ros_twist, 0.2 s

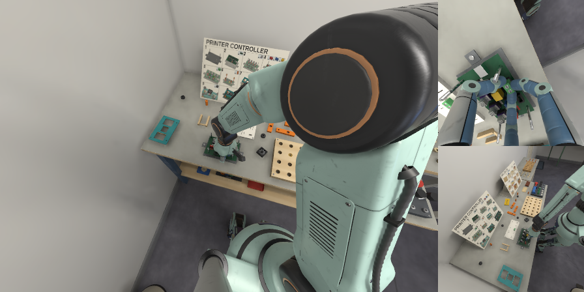R 302 277 38, 1 -1 -100, -50 86 -2, 13, tips 0 -18 145, 6 4 142, -15 10 145. Base. Camera 32 227 669, 44 13 -89, 28 -96 0

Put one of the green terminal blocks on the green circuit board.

twist: {linear: {x: 0.001, y: -0.001, z: -0.005}, angular: {x: 0.00, y: 0.00, z: 0.00}}
gripper: {position: 0.000}
thumb: {thumb_x: 0.005, thumb_y: -0.073, thumb_z: 0.038}
index: {index_x: 0.055, index_y: 0.036, index_z: 0.041}
middle: {middle_x: -0.088, middle_y: 0.064, middle_z: 0.056}
cmd_vel: {linear: {x: 0.000, y: 0.000}, angular: {z: 0.00}}
